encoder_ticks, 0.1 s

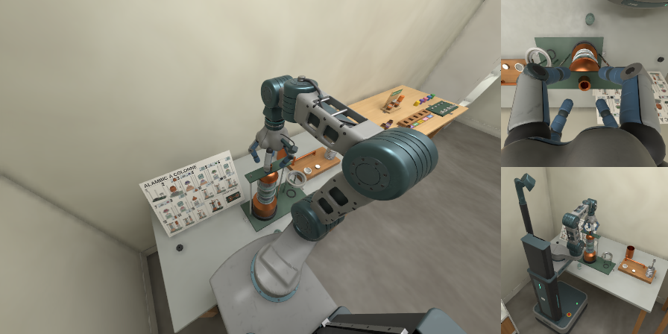R joints 75 -75 -18 114 0 84 -44, 343 -161 383, 0 0 -100, 71 70 0, 72, tips 0 -45 158, 46 0 158, 0 46 158, -46 0 158. Torso joints 588. Base. Camera 7 123 838, 57 -34 -75, -51 -86 0
2903,1196,1841,3349,2043,3002,1545,72,0,-45,158,46,0,158,0,46,158,-46,0,158,588,0,0,2048

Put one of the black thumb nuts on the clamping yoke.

2895,1206,1838,3314,2040,3042,1546,73,0,-46,158,46,0,158,0,46,158,-46,0,158,588,0,0,2048
